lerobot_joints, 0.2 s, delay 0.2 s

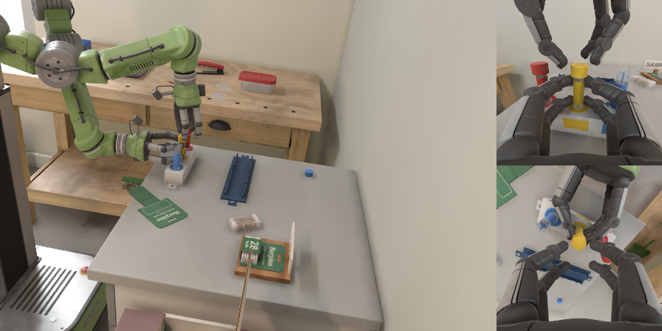R joints -20 14 42 53 133 130 34, 575 -12 124, 9 5 -99, -49 87 0, 31, tips 19 -23 146, 18 24 147, -18 23 146, -18 -23 146. L joints -49 -10 50 17 50 76 16, 556 -22 68, 99 17 0, 17 -99 0, 11, tips 18 13 145, 18 -15 146, -18 -15 146, -18 13 146. Torso joints 848. Base. Camera 841 -1114 679, -7 87 -50, 98 14 11
{"right_j1.pos": -20.4, "right_j2.pos": 14.1, "right_j3.pos": 42.2, "right_j4.pos": 53.3, "right_j5.pos": 133.5, "right_j6.pos": 130.3, "right_j7.pos": 34.0, "right_grip.pos": 25, "right_thumb_x.pos": 18.7, "right_thumb_y.pos": -23.2, "right_thumb_z.pos": 146.2, "right_index_x.pos": 18.4, "right_index_y.pos": 23.8, "right_index_z.pos": 147.0, "right_middle_x.pos": -18.4, "right_middle_y.pos": 23.4, "right_middle_z.pos": 146.1, "right_ring_x.pos": -18.4, "right_ring_y.pos": -23.1, "right_ring_z.pos": 146.2, "left_j1.pos": -49.1, "left_j2.pos": -9.5, "left_j3.pos": 49.9, "left_j4.pos": 16.9, "left_j5.pos": 50.3, "left_j6.pos": 75.7, "left_j7.pos": 15.8, "left_grip.pos": 9, "left_thumb_x.pos": 18.4, "left_thumb_y.pos": 12.8, "left_thumb_z.pos": 145.3, "left_index_x.pos": 18.4, "left_index_y.pos": -14.6, "left_index_z.pos": 145.9, "left_middle_x.pos": -18.4, "left_middle_y.pos": -14.6, "left_middle_z.pos": 146.2, "left_ring_x.pos": -18.4, "left_ring_y.pos": 12.9, "left_ring_z.pos": 146.1, "t1.pos": 847.5, "forward.pos": 0.0, "left.pos": 0.0, "turn_left.pos": 0.0}

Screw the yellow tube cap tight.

{"right_j1.pos": -19.6, "right_j2.pos": 12.8, "right_j3.pos": 48.4, "right_j4.pos": 45.7, "right_j5.pos": 137.8, "right_j6.pos": 130.6, "right_j7.pos": -17.0, "right_grip.pos": 25, "right_thumb_x.pos": 18.8, "right_thumb_y.pos": -23.3, "right_thumb_z.pos": 146.1, "right_index_x.pos": 18.4, "right_index_y.pos": 23.6, "right_index_z.pos": 147.0, "right_middle_x.pos": -18.4, "right_middle_y.pos": 22.8, "right_middle_z.pos": 146.2, "right_ring_x.pos": -18.4, "right_ring_y.pos": -23.2, "right_ring_z.pos": 146.1, "left_j1.pos": -49.1, "left_j2.pos": -9.5, "left_j3.pos": 50.0, "left_j4.pos": 16.9, "left_j5.pos": 50.3, "left_j6.pos": 75.7, "left_j7.pos": 15.8, "left_grip.pos": 0, "left_thumb_x.pos": 18.4, "left_thumb_y.pos": 2.9, "left_thumb_z.pos": 140.8, "left_index_x.pos": 18.4, "left_index_y.pos": 0.4, "left_index_z.pos": 139.3, "left_middle_x.pos": -18.4, "left_middle_y.pos": -0.4, "left_middle_z.pos": 140.2, "left_ring_x.pos": -18.4, "left_ring_y.pos": -2.8, "left_ring_z.pos": 139.7, "t1.pos": 847.5, "forward.pos": -0.1, "left.pos": 0.0, "turn_left.pos": 0.0}
